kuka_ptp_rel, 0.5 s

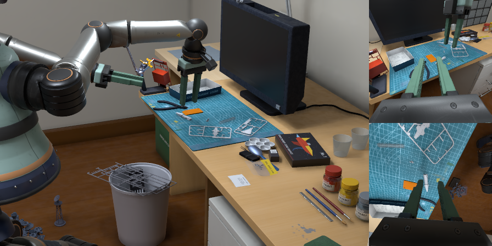R joints 101 -19 96 77 -93 -94 -116, 514 -358 81, 7 13 -99, -85 53 0, 33. L joints 90 13 -108 85 128 8 145, 529 -180 109, 38 -91 -19, -92 -39 1, 26. Torso joints 140. Camera -1091 -1053 780, 84 37 -41, 41 -91 0

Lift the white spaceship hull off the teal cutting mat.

R: PTP_REL {A1 -1.71, A2 1.80, A3 1.69, A4 -8.55, A5 1.60, A6 0.88, A7 -1.81}
L: PTP_REL {A1 -3.08, A2 -8.39, A3 -7.15, A4 -2.62, A5 10.85, A6 26.78, A7 -6.88}
SET_torso({t1 2.7})
